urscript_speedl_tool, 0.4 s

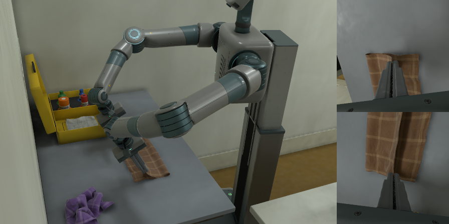R -173 993 1503, 42 89 17, -83 45 -33, 2. L -66 994 1248, 42 89 18, -83 45 -34, 2. Base. Camera 1045, 2 49 87, 100 -4 0

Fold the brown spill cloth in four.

speedl(in_tool([0.004, 0.070, 0.012, 0.10, 0.01, -0.01]), a=5) # right
rq_move(249) # right
speedl(in_tool([0.005, 0.069, 0.013, 0.10, -0.02, 0.01]), a=5) # left
rq_move(249) # left
set_base([0.000, 0.000, 0.000])
